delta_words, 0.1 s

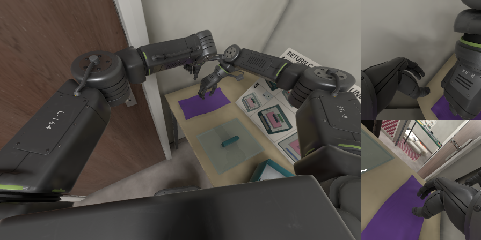R 130 467 446, -3 100 0, -92 -3 -40, 28, tips 13 19 104, 20 60 105, 5 60 105, -8 34 56, -18 33 50. L 61 381 496, 0 100 1, 22 1 -97, 28, tips 13 -19 104, 20 -59 105, 5 -60 105, -8 -34 55, -18 -33 50. Base. Camera 1354, 0 84 54, 100 0 0

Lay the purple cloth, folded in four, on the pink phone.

R left 3 down 17 away 17 tipnear 1 open 16t500491500i500508500m500509500r500500499l500500500 L right 0 open 1t500500500i500499500m500500500l500500500 B500500500
